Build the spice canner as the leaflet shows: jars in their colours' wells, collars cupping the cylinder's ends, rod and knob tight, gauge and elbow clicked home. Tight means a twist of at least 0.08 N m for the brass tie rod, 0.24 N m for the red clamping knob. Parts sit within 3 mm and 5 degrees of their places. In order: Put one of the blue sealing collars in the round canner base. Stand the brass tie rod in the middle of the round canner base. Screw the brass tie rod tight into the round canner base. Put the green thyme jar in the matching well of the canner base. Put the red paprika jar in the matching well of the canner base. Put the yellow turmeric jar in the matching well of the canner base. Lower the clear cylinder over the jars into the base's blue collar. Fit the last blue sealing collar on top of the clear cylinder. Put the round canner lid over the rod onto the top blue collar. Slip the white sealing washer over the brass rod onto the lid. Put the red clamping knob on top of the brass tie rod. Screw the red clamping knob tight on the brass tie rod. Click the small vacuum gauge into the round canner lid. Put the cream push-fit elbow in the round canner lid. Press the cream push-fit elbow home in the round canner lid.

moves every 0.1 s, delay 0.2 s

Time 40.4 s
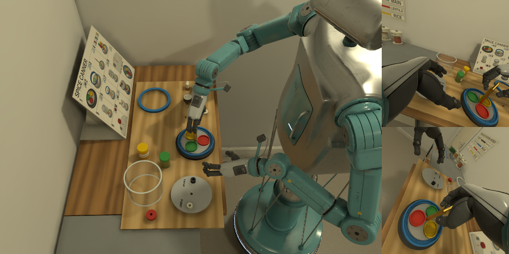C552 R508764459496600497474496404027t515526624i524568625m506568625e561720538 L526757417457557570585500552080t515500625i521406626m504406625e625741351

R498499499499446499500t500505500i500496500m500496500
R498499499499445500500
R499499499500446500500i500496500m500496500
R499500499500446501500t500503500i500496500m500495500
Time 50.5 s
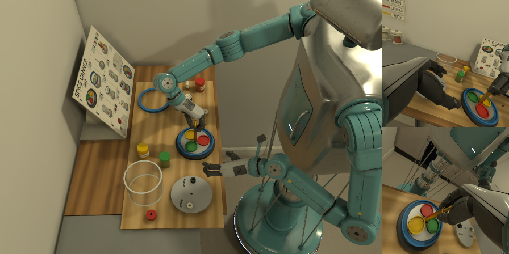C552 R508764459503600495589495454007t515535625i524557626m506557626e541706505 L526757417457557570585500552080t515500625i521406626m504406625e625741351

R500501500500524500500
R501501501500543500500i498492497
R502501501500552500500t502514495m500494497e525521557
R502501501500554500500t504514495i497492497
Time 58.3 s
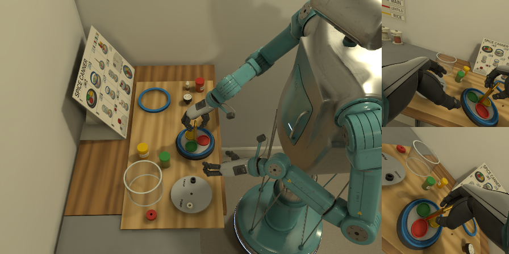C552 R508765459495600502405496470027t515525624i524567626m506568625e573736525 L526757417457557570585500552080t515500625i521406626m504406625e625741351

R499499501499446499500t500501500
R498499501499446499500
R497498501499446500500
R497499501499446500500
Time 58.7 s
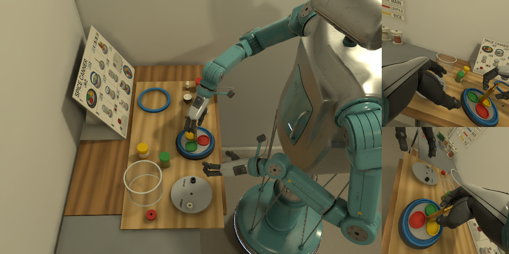C552 R508765459496600498454496411026t515526624i524567626m506568625e565723538 L526757417457557570585500552080t515500625i521406626m504406625e625741351

R498499500498446499500
R498499499499446499500t500505500i500494500m500495500
R498499499499446500500
R499499499499446500500i500494500
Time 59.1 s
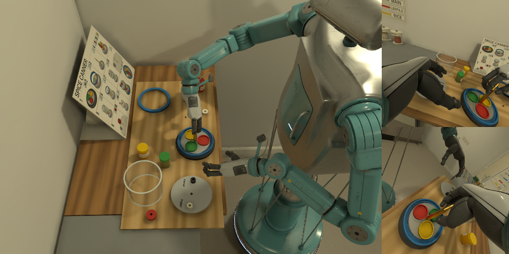C552 R508765460499600495529495404025t515527624i524566626m506567625e552715529 L526757417457558570585500552080t515500625i521406626m504406625e625741351

R499499499500446500500t500504500i500494500m500495500
R499499499500456501500t500504500i500494500m500495500
R500499499501477501500t500504500i500494500m500495500
R500500500501493501500t500504500i499499499m500495500
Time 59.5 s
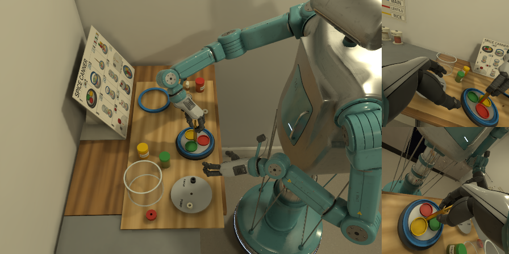C552 R507764459504600493586494449012t516532624i525559626m506560625e541707507 L526757417457557570585500552080t515500625i521406626m504406625e625741351

Rt500504500m500495500
Rt500505500m501500500
Rt500503499i499495499m500498499
Rt500506497i499492498m500496497
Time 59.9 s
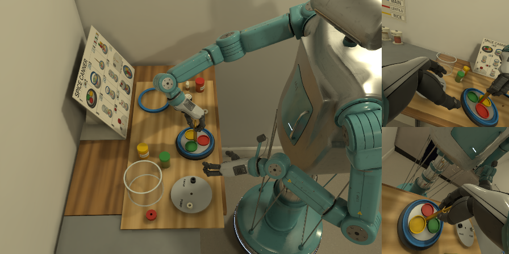C552 R507764459503600494589495454007t516536625i524559625m506557626e541706505 L526757417457557570585500552080t515500625i521406626m504406625e625741351

R500500501500502500500t500507497i499491498m499494497
R500501501500520500500t500508497
R500501501500540500500t501509497
R500500501500552500500t501511497i498493498m500494498
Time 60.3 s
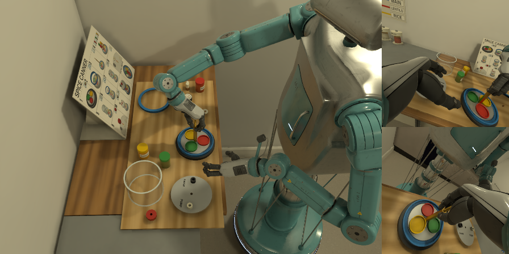C552 R507764459502600495583495445005t515536624i524556626m506557625e542708509 L526757416457557570585500552080t515500625i521406626m504406625e625741351

R500500501500555500500m500494497e529519555
R501500501500555500500
R501501501499555500500t501511496i498491497m500493497
R500501500499554500500
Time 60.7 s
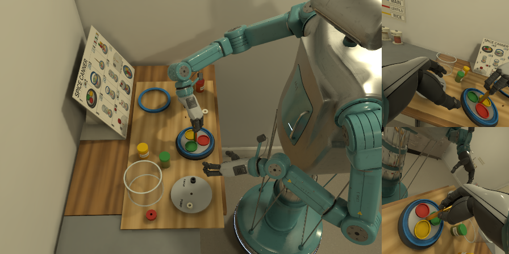C552 R508764459498600495532496405004t515538624i524556626m506557625e550714525 L526757417457557570585500552080t515500625i521406626m504406625e625741351

R501500500499552500500e530520516
R501501499499552500500e530529501
R501501499499554500500
R500500499500555500500
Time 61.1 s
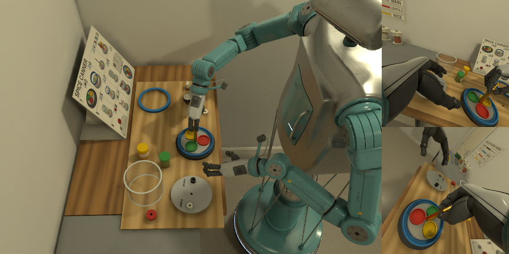C552 R508764459495600498449496414004t515537624i525555626m507556625e566724538 L526757417457557570585500552080t515500625i521406626m504406625e625741351

R500500499500555500500
R500500499500554500500
R499500500501554500500t501510497i498494498m499495498
R499500499501555500500t500504499i499498499m500498499
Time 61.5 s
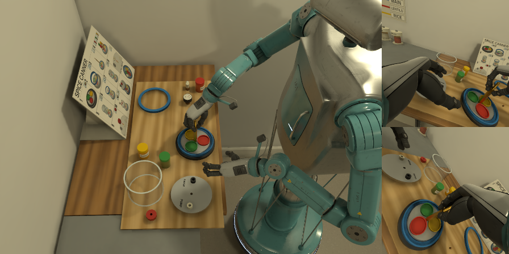C552 R508764459495600501403496476004t515537624i525555626m507556625e573736524 L526757417457557570585500552080t515500625i521406626m504406625e625741351

R499500499501553500500t499500500i500501500m500501500
R500500500501539501500t500499500m500502500
R500500500501520501500t500499500i500502500m500502500
R500500501501504500500t500498500i500502500m500502500
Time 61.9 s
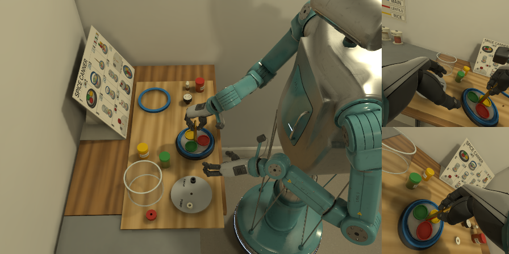C552 R508764459497600504411496545007t515535624i525556626m506557625e574740501 L526757416457557570585500552080t515500625i521406626m504406625e625741351

R500500501500494500500t500496500i500505500m500505500
R500500501500477500500t500490500i501512499m500510500
R500501500500458500500t500492500i499511499m500508500e501497547
R500500501500448500500t500496500i499507500
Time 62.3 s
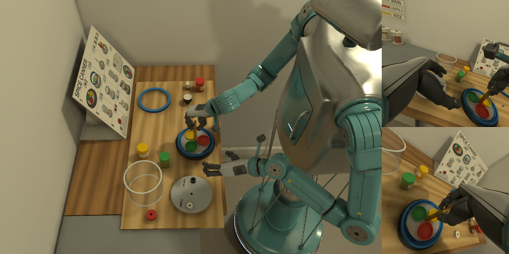C552 R508764459497600504407495537016t515531624i525562626m506562625e574740504 L526757417457557570585500552080t515500625i521406626m504406625e625741351

R500500501499446500500i499501500
R501500501499446500500
R501499501499446500500
R500499501499446500500
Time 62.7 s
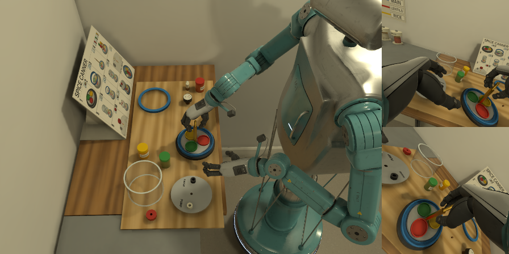C552 R508765459495600502407496463026t515526624i524568625m506567625e573735527 L526757417457557570585500552080t515500625i521406626m504406625e625741351

R499499501499446500500
R498499501499446499500
R497499501499446499500
R497499500498446500500
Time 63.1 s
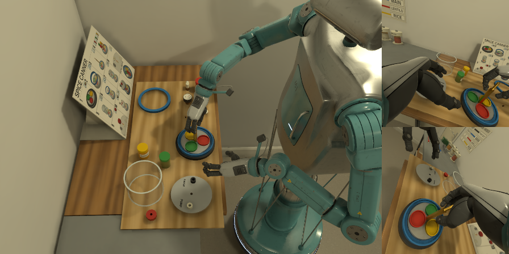C552 R508765459496600498460496408026t515527624i524568625m506567625e564722538 L526757417457557570585500552080t515500625i521406626m504406625e625741351

R498498499498446500500t500502500i500499500m500499500
R499499499499446500500t500505500i500496500m500495500
R499499499500446500500t500505500
R499499499500446500500t500505500i500496500m500495500
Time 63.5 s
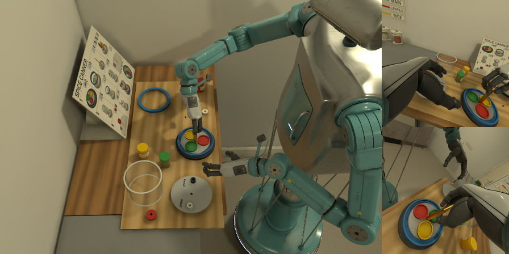C552 R508765460499600494536495407023t515528624i524567625m506566625e551715527 L526757417457558570585500552080t515500625i521406626m504406625e625741351

R499499499500447500500t500504500i500496500m500495500
R499499499500463500500t500504500i500496500m500495500
Rt500504500i500496500m500495500
R500501501501497501500t500504500i500495500m500495500
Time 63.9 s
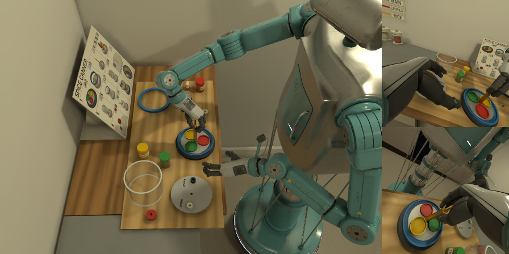C552 R507764459504600494587493452012t515534624i524561625m506560625e541706506 L526757416457557570585500552080t515500625i521406626m504406625e625741351

Rt500504500i500495500m500495500
Rt500501500i500499500m500499500
Rt501505498i499499499m500498498
Rt501510496i498497498m500496497
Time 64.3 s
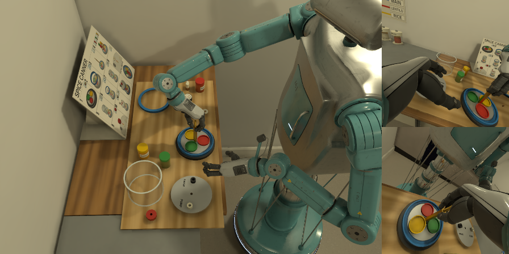C552 R507764459503600494589494454007t515536625i525558626m506557626e541706505 L526757417457557570585500552080t515500625i521406626m504406625e625741351

R500501501500508500500t501512496i498495498m500494497
R500501501501528500500t501509497i499496499m500495498
R501501501500546500500
R501501501500553500500t501509497i499495498m499495498e527522557
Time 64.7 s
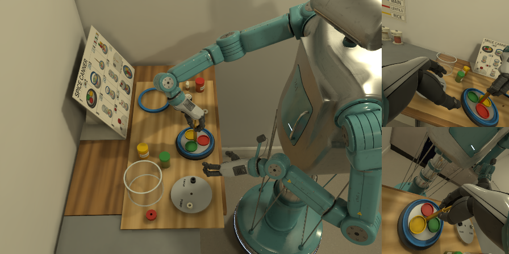C552 R507764459502600495579495440005t515537624i524559625m507557625e543709511 L526757416457557570585500552080t515500625i521406626m504406625e625741351

R501501501500554500500t501511496i499494498m499494497
R501501501500555500500
R501501500499554500500
R501500500499553500500
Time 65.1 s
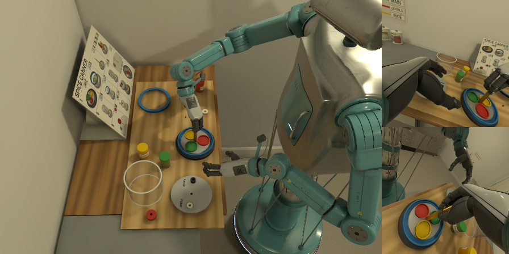C552 R508765459498600496514496401005t515538624i524559625m506556625e555717532 L526757417457557570585500552080t515500625i521406626m504406625e625741351

R501501500499552500500
R501501499499553500500
R501500499500554501500e523530485
R500500498500555501500
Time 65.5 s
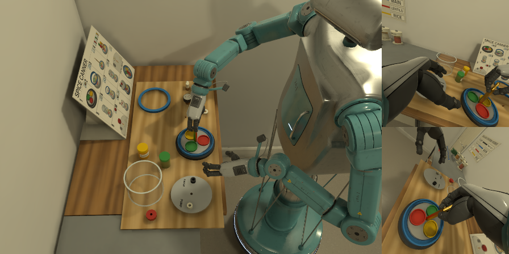C552 R508765459496600498442496418004t515538624i524559625m506556625e565723539 L526757417457557570585500552080t515500625i521406626m504406625e625741351

R499500498500555500500
R499500499500555500500
R499500499501555501500t501507498i499496499m500496499
R499500499501555500500t500502500i500499500m500499500
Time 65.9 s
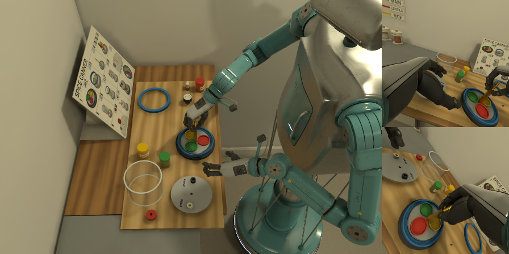C552 R508765459496600501402496483005t515537624i524558625m506556624e572736523 L526757417457557570585500552080t515500625i521406626m504406625e625741351

R499500499501549500500t500500499i500501500m500501500e497504446
R500500499501532500500t500499500i500502500m500502500
R500500500501514500500i500503500m500503500
R500500500501500500500t501499500i500503500m500503500
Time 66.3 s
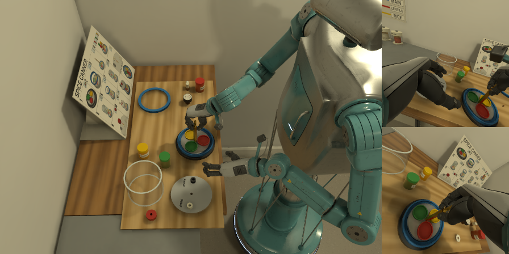C552 R508765459497600504412496547008t515535624i524559625m506557625e572739503 L526757416457557570585500552080t515500625i521406626m504406625e625741351

R500500500501488500500t501493500i500507500m500508500
R500501500500470500500t501491500m500508500
R500501501499455500500t500492500
R501500502499449500500t500496500e499489557
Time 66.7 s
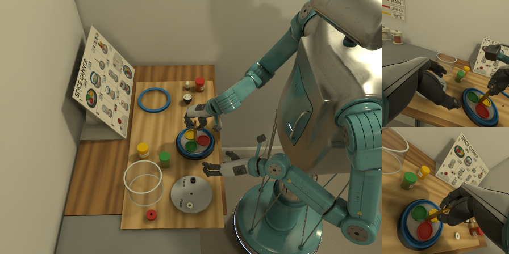C552 R508765459497600505405495531020t516530624i524565625m506564625e572739508 L526757416457557570585500552080t515500625i521406626m504406625e625741351

R501499501500448500500t500499500
R500499501500448500500m500501500
R499499501499447500500
R499500501499447499500
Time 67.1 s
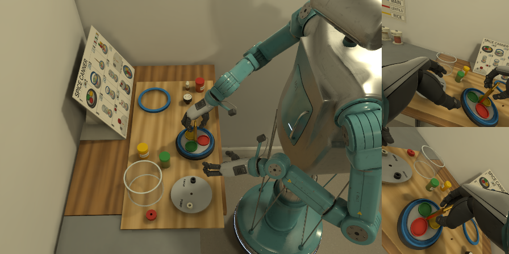C552 R508765459494600502409496459026t515526624i524567625m506567625e571733529 L526757417457557570585500552080t515500625i521406626m504406625e625741351

R499499501499448499500
R498499501498449500500
R498499501498448500500
R498499501499448500500
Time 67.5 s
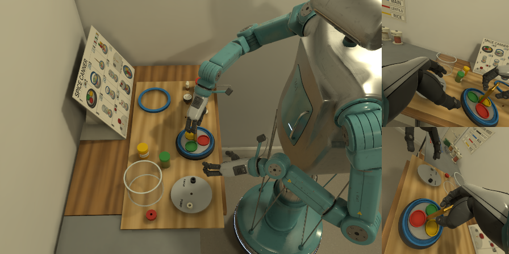C552 R508765459495600498453496412026t515526624i524567625m506567625e565723538 L526757417457557570585500552080t515500625i521406626m504406625e625741351

R498498499499448500500t500503500i500497500m500497500
R498499499499448500500t500504500i500496500m500496500
R499499499499448500500t500504500i500496500m500496500
R499500499500448500500t500504500i500495500m500496500
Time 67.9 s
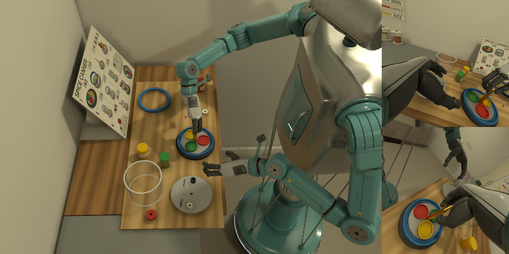C552 R508765460499600494535495407022t516528624i524565625m506565625e551714528 L526757417457557570585500552080t515500625i521406626m504406625e625741351

R499500499501454500500t500503500i500495500m500496500
R499499499501473500500t499503500i500495500m500496500
Rt499503500i500495500m500496500
Rt500504500i500499500m500496500
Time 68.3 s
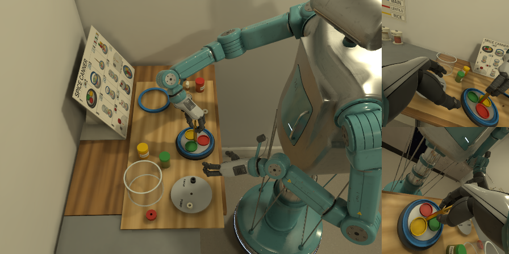C552 R507764459503600494582494444013t516532624i524560625m506561625e542707509 L526757416457557570585500552080t515500625i521406626m504406625e625741351

Rt500504500m500496500
R499500500500500500500t500504500m501500500
Rt500501500i499498500m500499500
Rt501507498i499494498m500496498
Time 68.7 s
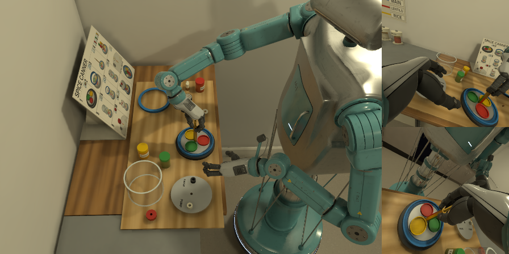C552 R507764459503600494583494444008t515535624i524559626m506558626e542707509 L526757417457557570585500552080t515500625i521406626m504406625e625741351

R500501500500515501500t501513495i498490497m499492496
R501501501501535501500t501514495m499492496
R501501502500547500500
R501501501499550500500t502514495i498491497e527517550
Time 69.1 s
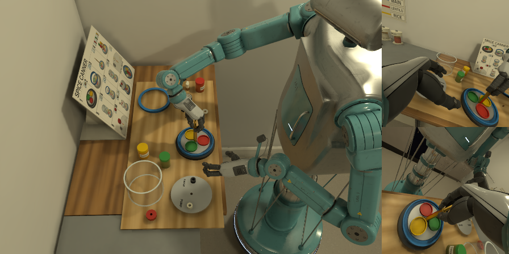C552 R507765459501600495568496427005t515537624i524558626m506557625e545710517 L526757416457557570585500552080t515500625i521406626m504406625e625741351

R501501501500551500500t502516494i498490496m500492497
R501501500500552500500
R501501500499552500500
R501501500499551500500
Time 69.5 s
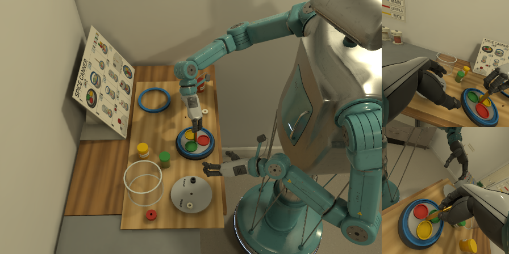C552 R508765459497600496502496400004t515537624i524557625m506556625e556716535 L526757417457557570585500552080t515500625i521406626m504406625e625741351

R501501500499551500500
R501501499500551500500
R500500499500551500500
R500500499500551500500t506516494m499490495
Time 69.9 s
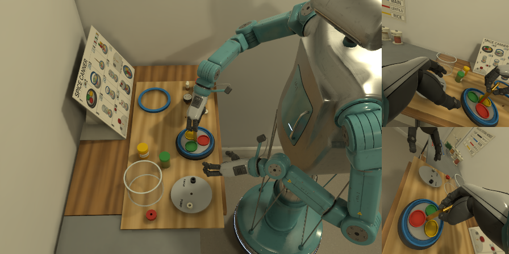C552 R508765459495600499434496425004t512537623i524556625m506557625e565723539 L526757417457557570585500552080t515500625i521406626m504406625e625741351

R499500500500537501500i498493498m499490495
R499499501500517501500t508510497i498496499m500491496
R498499501t509511497
R498499501500501500500t510513496i498495498m500490495
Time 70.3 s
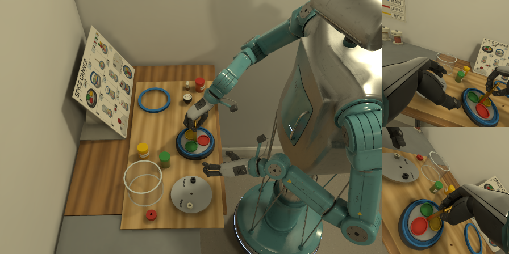C552 R509765459495600501406495467002t510539623i524553624m506557625e569731530 L526757416457557570585500552080t515500625i521406626m504406625e625741351

Rt510515495m499489495
Rt510517494i498494498m499488494
R499500501500503500500
R499500501500512500500
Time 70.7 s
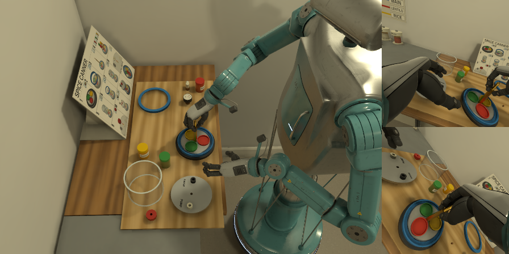C552 R509765459495600501406495468002t511538623i524554625m506557625e569732530 L526757417457557570585500552080t515500625i521406626m504406625e625741351

R499500501501518500500t511516494
R499500501501513500500
hold
hold
